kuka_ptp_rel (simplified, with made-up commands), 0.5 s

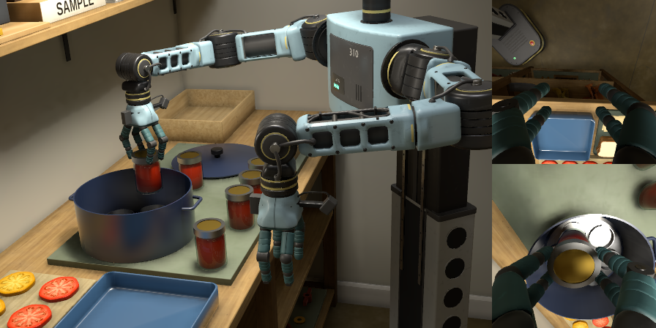R joints 78 47 -75 82 -99 94 94, 546 -272 201, 0 1 -100, -49 87 1, 51, tips 20 -33 130, 19 34 131, -19 35 131, -19 -34 131. L joints 103 75 -106 102 92 -86 -99, 453 386 209, 0 0 -100, 58 81 0, 64, tips 19 40 131, 19 -40 131, -19 -40 131, -19 40 131. Torso joints 800. Base. Camera 812 1292 777, -30 -88 -37, -94 34 -6

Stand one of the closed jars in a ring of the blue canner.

R: PTP_REL {A1 -4.95, A2 -0.96, A3 -1.69, A4 -2.20, A5 -2.59, A6 -6.34, A7 -0.90}
R: GRIP(36.5)
L: PTP_REL {A1 0.01, A2 0.05, A3 0.00, A4 0.06, A5 -0.01, A6 0.00, A7 0.01}
